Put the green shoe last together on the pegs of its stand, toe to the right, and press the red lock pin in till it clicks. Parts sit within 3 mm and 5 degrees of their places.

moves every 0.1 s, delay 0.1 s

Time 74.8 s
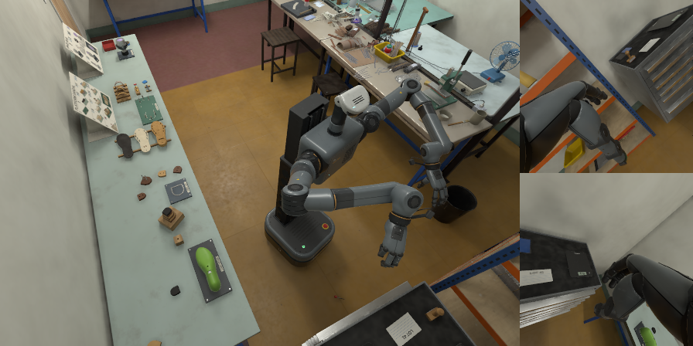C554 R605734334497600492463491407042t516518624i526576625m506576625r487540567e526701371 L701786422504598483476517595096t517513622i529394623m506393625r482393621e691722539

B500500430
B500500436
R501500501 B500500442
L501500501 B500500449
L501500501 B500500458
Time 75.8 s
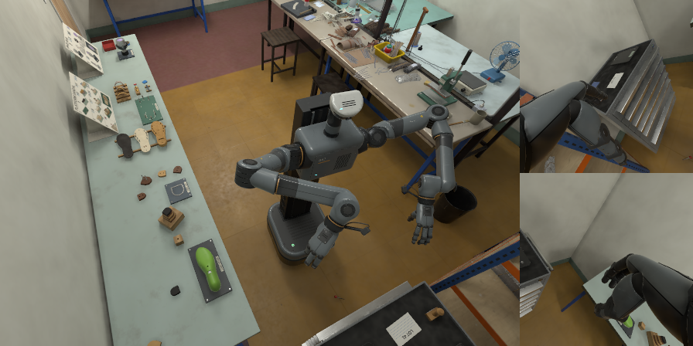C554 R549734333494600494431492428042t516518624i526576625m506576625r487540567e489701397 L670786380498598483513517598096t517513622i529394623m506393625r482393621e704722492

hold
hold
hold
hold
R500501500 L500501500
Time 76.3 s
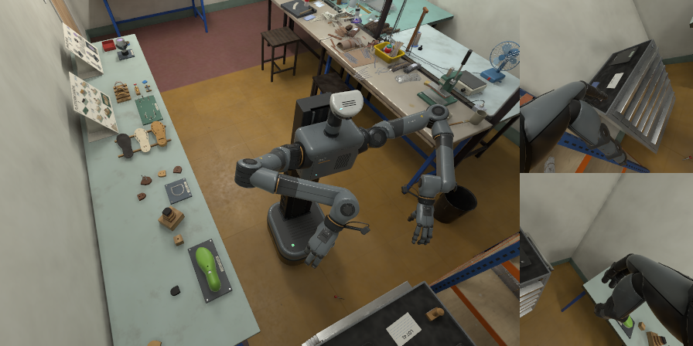C554 R549734333494600494431492428042t516518624i526576625m506576625r487540567e489701397 L670786380498598483513518598096t517513622i529394623m506393625r482393621e704721493

R500503500e500503500 L500503500e500503500
R500506500e500507500 L500506500e500507500
R500509500e500510500 L500509500e500510500
R500513500e500513500 L500513500e500513500
R500516500e500517500 L500516500e500516500
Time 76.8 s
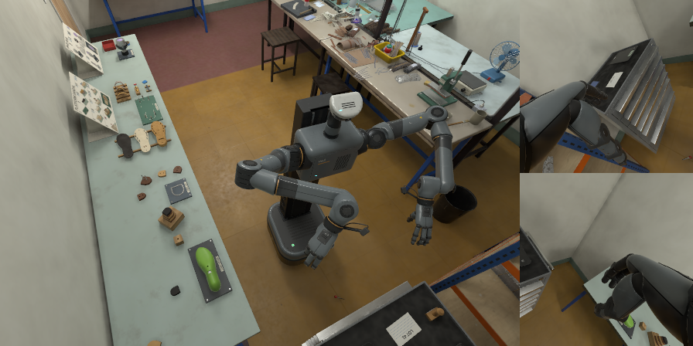C554 R549737333494600494431492428042t516518624i526576625m506576625r487540567e489703397 L670789380498598483513518598096t517513622i529394623m506393625r482393621e704724493

R500519500e500519500 L500518500e500519500
R500521500e500520500 L500521500e500520500
R500524500e499521500 L500525500e501522499
R500524500e499521500 L499524500e501522499
R500522500e499520500 L500522500e500520500
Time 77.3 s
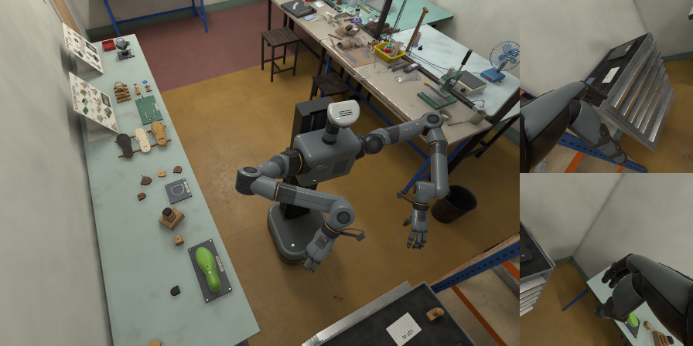C554 R549748333494600494431492428042t516518624i526576625m506576625r487540567e489714397 L670800380498598483513518598096t517513622i529394623m506393625r482393621e704735492

R500520501e500520500 L500519500e500519500
R499519501e500520500 L500518500e500519500
R499519500e500520500 L500519501e500520500
R500518500e500519500 L500519500e500519501
R500519500e500519500 L500520500e500519500
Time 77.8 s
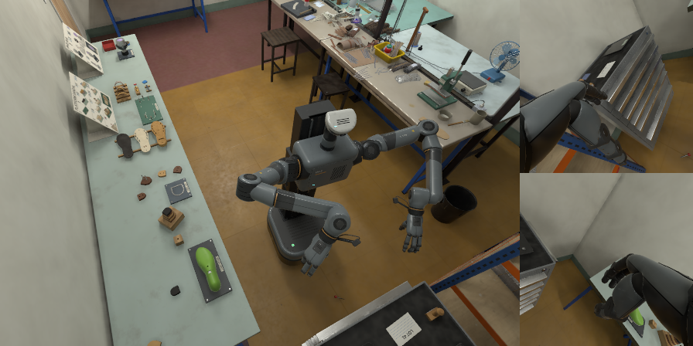C554 R549760333494600494431492428042t516518624i526576625m506576625r487540567e489725397 L670811380498598483513518598096t517513622i529394623m506393625r482393621e704746492

R500519500e500519500 L500518500e500519500
R500519500e500519500 L500518500e500519500
R500518500e500519500 L500518500e500519500
R500518500e500519500 L500518500e500519500
R500519501e500519500 L500519500e500519500
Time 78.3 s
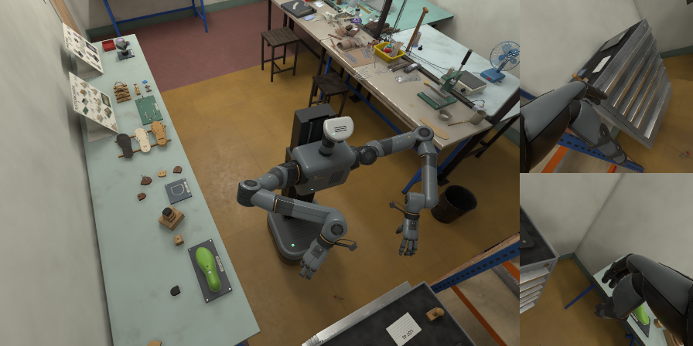C554 R549770333494600494431492428042t516518624i526576625m506576625r487540567e489735397 L670822380498598483513518598096t517513622i529394623m506393625r482393621e704756492

R500519501e500519500 L500519500e500519500
R500519500e500519500 L500519500e500519500
R500519500e500519500 L500519500e500519500
R500519500e500519500 L500519500e500519500
R500519500e500519500 L500519500e500519500
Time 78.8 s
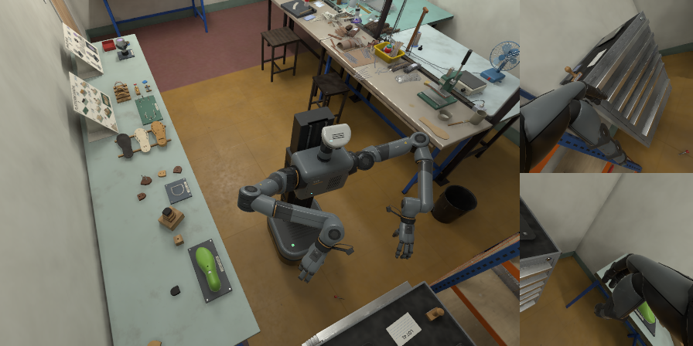C554 R549781333494600494431492428042t516518624i526576625m506576625r487540567e489746397 L670833380498598483513518598096t517513622i529394623m506393625r482393621e704767492

R500519500e500519500 L499519500e500519500
R500519500e500519500 L499519500e500519500
R500519500e500519500 L500519501e500519501
R500519500e500519500 L500519501e500519501
R500519500e500519500 L500519500e500519500
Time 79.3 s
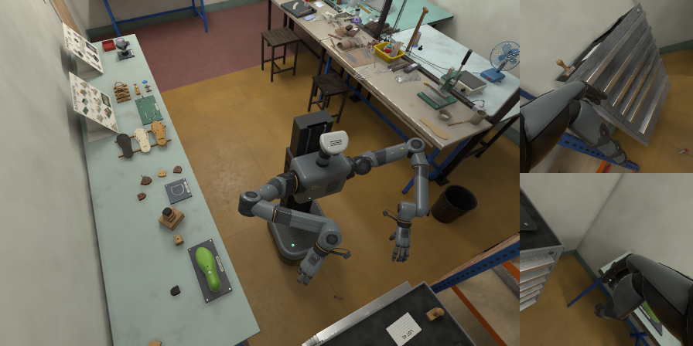C554 R549792333494600494431492428042t516518624i526576625m506576625r487540567e489757397 L670843380498598483513518598096t517513622i529394623m506393625r482393621e704777492

R500519500e500519500 L500519500e500519500
R500519500e500519500 L500518500e500519500
R500518500e500519500 L500518500e500519500
R500517500e500519501 L500518500e500519500
R500521500e500521500 L500521500e500520500
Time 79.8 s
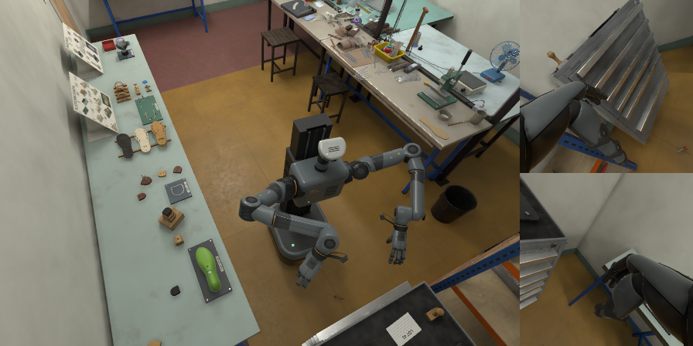C554 R549802333494600494431492428042t516518624i526576625m506576625r487540567e489767397 L670854380498598483513518598096t517513622i529394623m506393625r482393621e704788492

R500522500e499521500 L500521500e500521500
R499519500e500520500 L500519500e500520500
R499519501e500520501 L500520500e500520500
R500521501e500521500 L500521500e500521500
R500521500e500521500 L500521500e500521500
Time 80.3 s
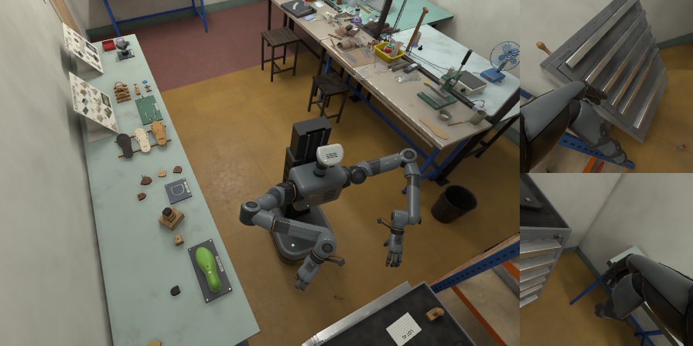C554 R549813333494600494431492428042t516518624i526576625m506576625r487540567e489778397 L670865380498598483513518598096t517513622i529394623m506393625r482393621e704799492

R500520500e500520500 L500520500e500520500
R500520500e500520500 L500520500e500520500
R500519500e500520500 L500519500e500520500
R500520500e500520500 L500520500e500520500
R500519500e500520500 L500520501e500520501
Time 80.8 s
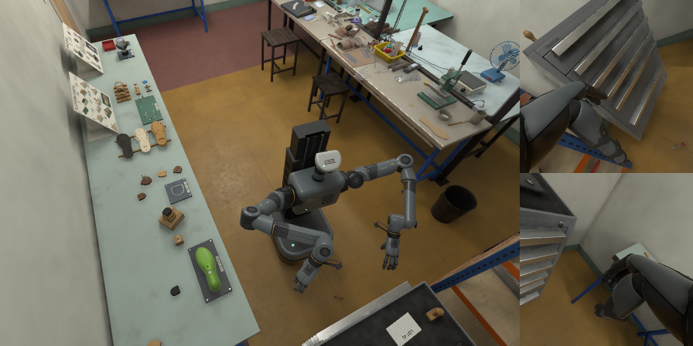C554 R549825333494600494431492428042t516518624i526576625m506576625r487540567e489790397 L670876380498598483513518598096t517513622i529394623m506393625r482393621e704811492

R500517500e500519500 L500517500e499519501
R500514500e501518501 L500513500e499518501
R500510500e501514500 L500510500e499513501
R500507500e500508500 L500508501e500508500
R500504500e500503500 L500504500
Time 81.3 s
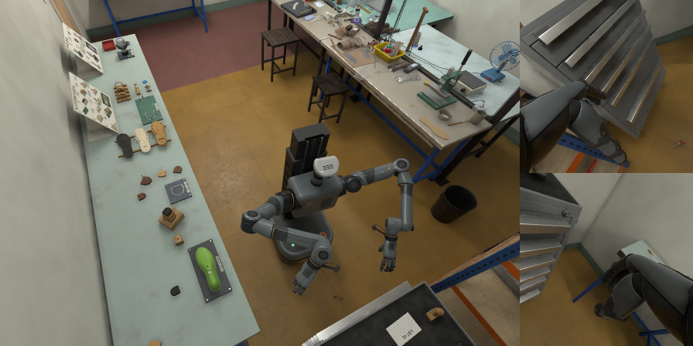C554 R549833333494600494431492428042t516518624i526576625m506576625r487540567e490800397 L670885380498598483512517598096t517513622i529394623m506393625r482393621e704820493

hold
hold
hold
R500501500
R500503500 L500503500
R500508500e500508500 L500507500e500507500
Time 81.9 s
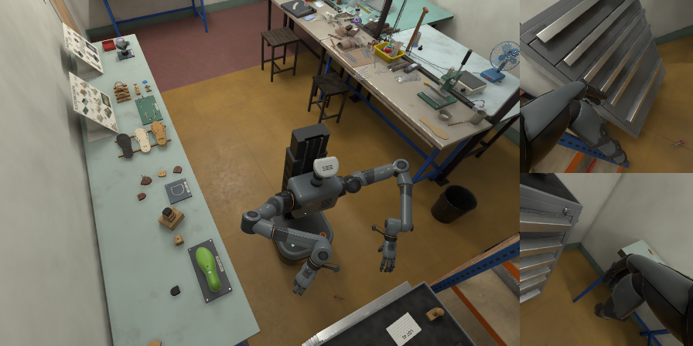C554 R549834333494600494431492428042t516518624i526576625m506576625r487540567e490800397 L670886380498598483513518598096t517513622i529394623m506393625r482393621e704821493

R500513500e500514500 L500513500e500514500
R500518500e500518500 L500518500e500518500
R500521500e499520500 L500522500e500520499
R500526500e499522500 L500526500e501522499
R500524500e499521500 L500524500e500521499
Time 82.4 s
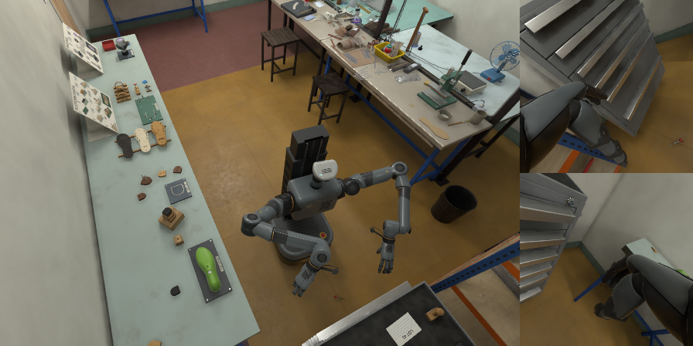C554 R549842333494600494431492428042t516518624i526576625m506576625r487540567e489808397 L670894380498598483513518598096t517513622i529394623m506393625r482393621e704829493

R500520500e500520500 L500520500e500520500
R500519501e500520500 L500518500e500520500
R500520501e500520500 L500520500e500520500
R499521500e499521500 L500521500e500520500
R499520500e500520500 L500520500e500520500
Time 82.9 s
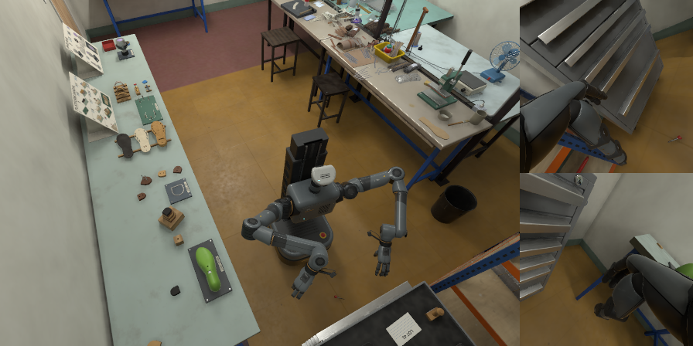C554 R549854333494600494431492428042t516518624i526576625m506576625r487540567e489819397 L670906380498598483513518598096t517513622i529394623m506393625r482393621e704840492

R500520500e500520500 L500520500e500520500
R501519500e500520500 L500519500e500520500
R500519500e500520500 L500519500e500520500
R500520500e500520500 L500520501e500520500
R500520500e500520500 L500520501e500520500
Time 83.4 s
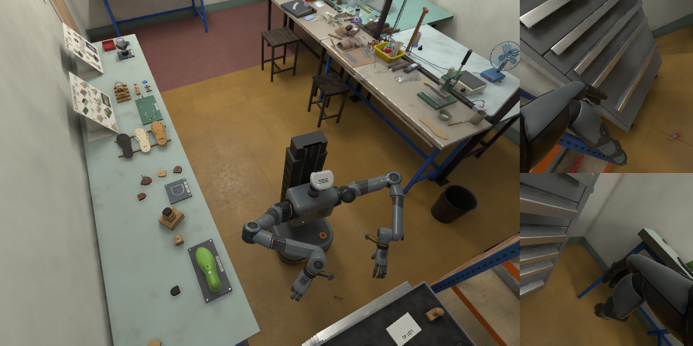C554 R549865333494600494431492428042t516518624i526576625m506576625r487540567e489831397 L670917380498598483513518598096t517513622i529394623m506393625r482393621e704851492

R500519500e500520500 L500519500e500520500
R500519500e500520500 L500519500e500520500
R500519500e500520500 L500519500e500519500
R500520500e500519500 L500520500e500519500
R500519500e500519501 L499519500e500519500
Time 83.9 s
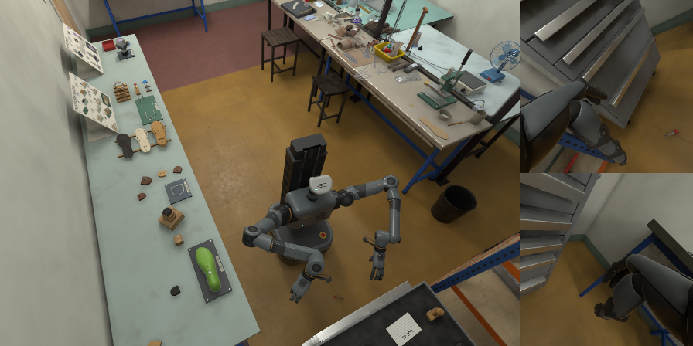C554 R549876333494600494431492428042t516518624i526576625m506576625r487540567e489842397 L670928380498598483512517598096t517513622i529394623m506393625r482393621e704862492

R500516500e500519501 L500517500e499520501
R500512500e501517501 L500511500e499517502
R500507500e500510500 L500507500
hold
hold
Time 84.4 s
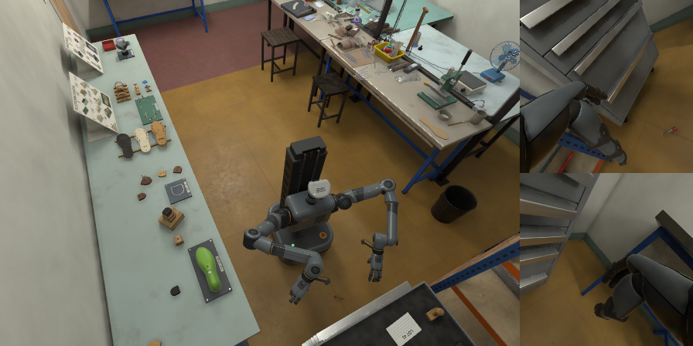C554 R549884333494600494431492428042t516518624i526576625m506576625r487540567e490851397 L670936380498598483513518598096t517513622i529394623m506393625r482393621e703871493

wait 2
L500500500
hold
Lm500512501r501507501
Lm500543489r503532498
Li500501500m500558465r505561475
Lm500544456r504556450
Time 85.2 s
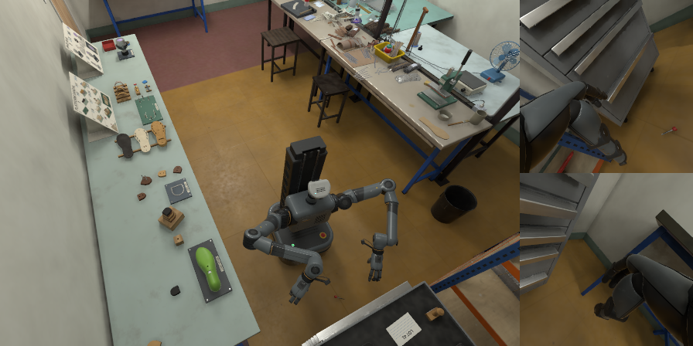C554 R549884333494600494431492428042t516518624i526576625m506576625r487540567e489851397 L670936380498598483513518598094t517513622i529394623m506411624r483405622e704871493

Lm500520466r502531454
Lr500507474
Lm500502493
Lm500500496r500500495
L498504499500500499500t500495501i499510501m500500497r500499496
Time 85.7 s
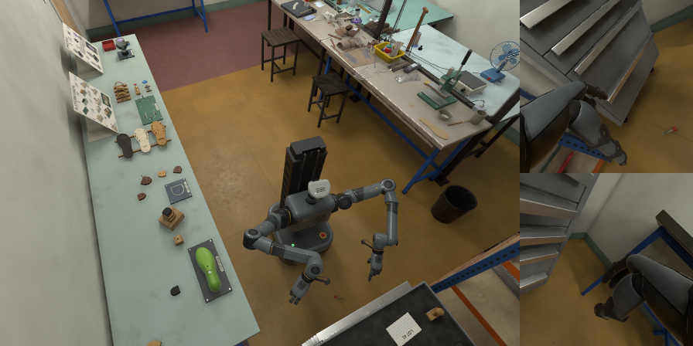C554 R549884333494600494431492428042t516518624i526576625m506576625r487540567e489851397 L670936380498598483513518598071t517513622i529395624m506456578r487461571e704871493

L493511498499499496500t500490502i499515502
L487520495499498493500t500489501i499515501
L481530492499497489500t500487500i499513500
R500500500 L477537490498496486500t500488500i499511500
L474540489497496485500t500488500i499511500
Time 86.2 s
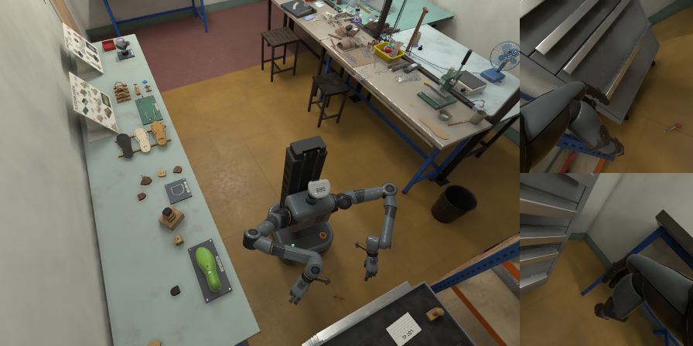C554 R549884333494600494431492428042t516518624i526576625m506576625r487540567e490851397 L665945378508598482512517598049t517500624i527413625m506456575r487460567e706877485

L472542488497496484500t500486500i499511500
L471544488497496484500t500488500i500505500
L475538490498496486500t500501500
L483526494499497490500t500495499i499509498m500500499r500500499
L488517496499498493500t500502500i500502500m500500499
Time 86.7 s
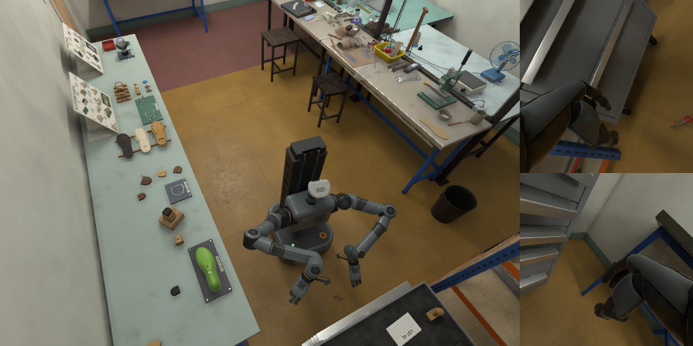C554 R549884333494600494431492428042t516518624i526576625m506576625r487540567e489851397 L652967372536591479509519598027t517484624i526425625m506456575r487460567e705901460

L488515497499499495500t500496500m500500501e491502475
L488515497500499495500t500496500i500502500m500500501e488475459
L492514496500499495500t501483497i499516496m500500498r500500498e483465454
L491518495500498493500t500498500i500499500m500500499r500500501e474472450
L483530492499497489500r500500501e456488439
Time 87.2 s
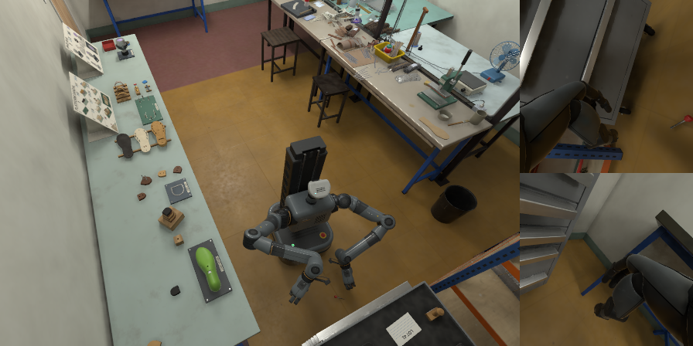C554 R549884333494600494431492428042t516518624i526576625m506576625r487540567e489850397 L646975370546586479509519598016t517478623i525434624m506456575r487460566e698898442

L477540489499496486500m500500501e442506438
L477545490499496486500m500500501e436517448
L479547492499497489500e437523462
L484549495500498492500e444524475
L490550498500499495500e451525485
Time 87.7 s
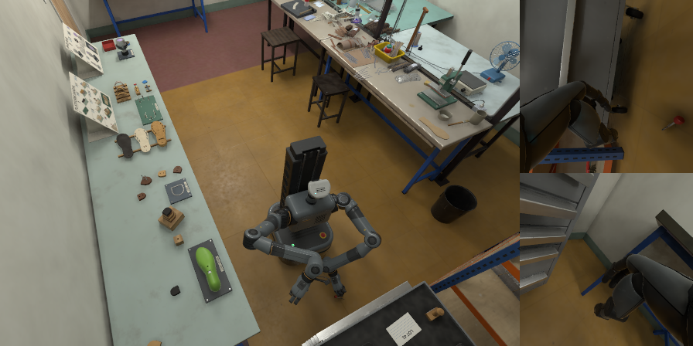C554 R549884333494600494431492428042t516518624i526576625m506576625r487540567e489851397 L637997365565573480507520598021t517480623i526428625m506456575r487460567e668901414

L495547499e460524493
L498540500e475523500
L500528500
L500519501
hold
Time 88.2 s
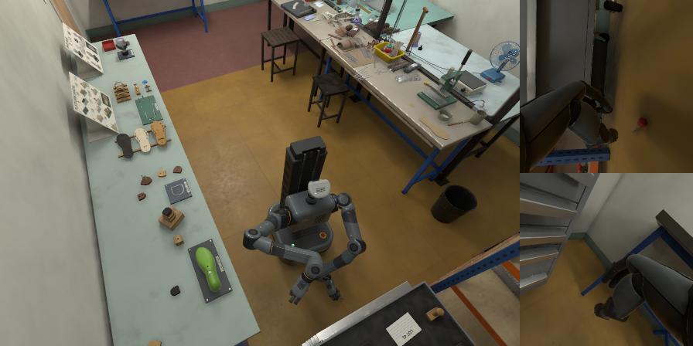C554 R549884333494600494431492428042t516518624i526576625m506576625r487540567e490851397 L634999364569570481507520598021t517480623i526428625m506456575r487460567e650914411

L499502501
L500500500
hold
L500502500
L501507501
L502514501
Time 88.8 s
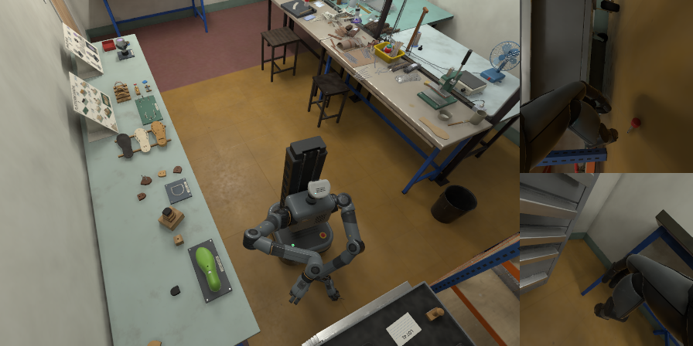C554 R549884333494600494431492428042t516518624i526576625m506576625r487540567e490851397 L634999364569570481507520598021t517480623i526428625m506456575r487460567e649916411

L503521501500499500500
L502524501
L501521502
L500516501
L500511500
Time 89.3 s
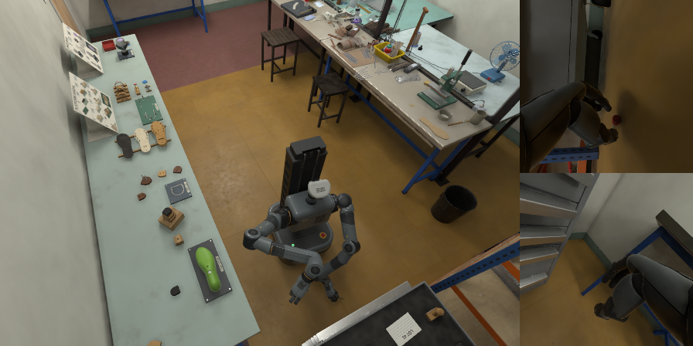C554 R549884333494600494431492428042t516518624i526576625m506576625r487540567e490851397 L635999365569570482506519598021t517480623i526428625m506456575r487460567e645925415

L500508500
hold
hold
R500500500 L502501500t503500501
L502500500t504500501
Lt504500501
